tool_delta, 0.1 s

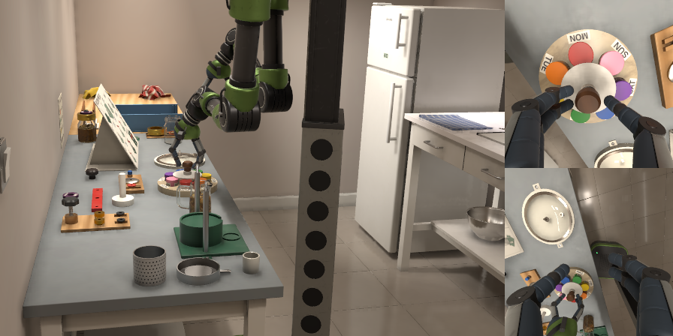R -115 402 2277, 0 100 0, 100 0 5, 56, tips 0 -37 145, 12 36 147, -12 36 146. L -206 576 2031, 0 100 0, -96 0 27, 44, tips 0 31 146, 12 -30 146, -12 -30 147. Base. Camera 665, 1 28 96, 100 -3 0

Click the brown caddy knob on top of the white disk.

R500500500500500500501t500501500i500500500m500500501 L514497470500500500508t500505500i500495501m500495500 B500500500
